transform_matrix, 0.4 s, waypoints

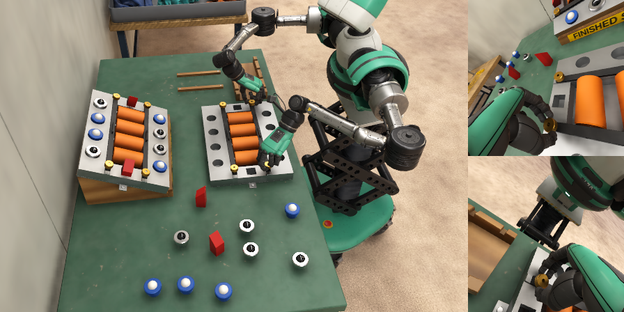R 436 -7 58, 1 0 -100, -100 7 -1, 21, tips 15 29 125, 24 65 126, 6 64 126, -10 40 66, -21 39 59. L 430 332 58, 1 1 -100, -81 -59 -2, 21, tips 15 -29 125, 24 -65 126, 6 -65 125, -10 -40 66, -21 -39 59. Base. Camera 657 1311 1061, -8 -71 -70, -99 12 0
right matrix: -0.074 -0.997 0.007 0.436 -0.997 0.074 -0.002 -0.007 0.002 -0.007 -1.000 0.058; gripper: 0.021; thumb: 0.015 0.029 0.125; index: 0.024 0.065 0.126; middle: 0.006 0.064 0.126; ring: -0.010 0.040 0.066; little: -0.021 0.039 0.059
left matrix: 0.592 -0.806 0.015 0.430 -0.806 -0.592 0.006 0.332 0.004 -0.015 -1.000 0.058; gripper: 0.021; thumb: 0.015 -0.029 0.125; index: 0.024 -0.065 0.126; middle: 0.006 -0.065 0.125; ring: -0.010 -0.040 0.066; little: -0.021 -0.039 0.059
base: 0.000 0.000 0.000

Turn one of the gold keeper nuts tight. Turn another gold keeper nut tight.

right matrix: -0.743 -0.669 0.008 0.436 -0.669 0.743 -0.002 -0.008 -0.005 -0.007 -1.000 0.057; gripper: 0.004; thumb: 0.016 0.040 0.122; index: 0.023 0.059 0.124; middle: 0.006 0.057 0.124; ring: -0.010 0.040 0.063; little: -0.020 0.039 0.056
left matrix: -0.130 -0.992 0.009 0.428 -0.992 0.130 0.005 0.333 -0.006 -0.008 -1.000 0.056; gripper: 0.004; thumb: 0.015 -0.039 0.122; index: 0.023 -0.058 0.124; middle: 0.006 -0.060 0.123; ring: -0.010 -0.040 0.063; little: -0.021 -0.039 0.056
